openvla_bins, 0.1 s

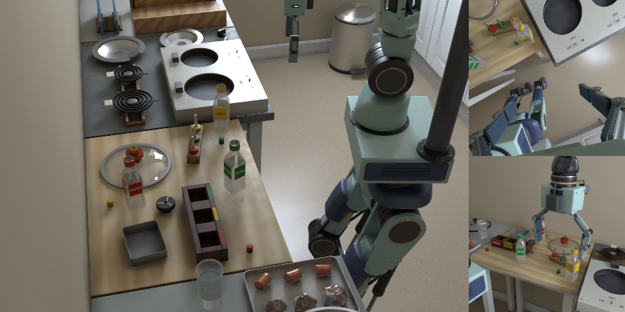R 161 -306 1700, 1 77 64, 1 -64 77, 138. Base. Camera 1972, 0 -77 -64

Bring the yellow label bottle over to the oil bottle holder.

128 128 128 128 128 128 255 131 124 128
